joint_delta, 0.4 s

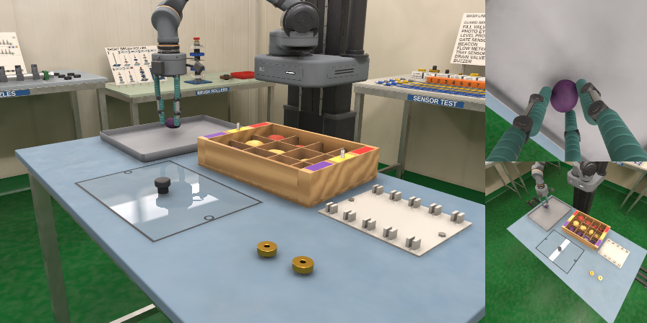R joints -55 94 43 104 -9 39 -47, 447 -109 46, 1 0 -100, 4 100 0, 42. Torso joints 792. Base. Camera 1081 1015 336, -60 -74 -32, -78 63 0

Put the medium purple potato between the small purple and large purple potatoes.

R491438445475470598680491
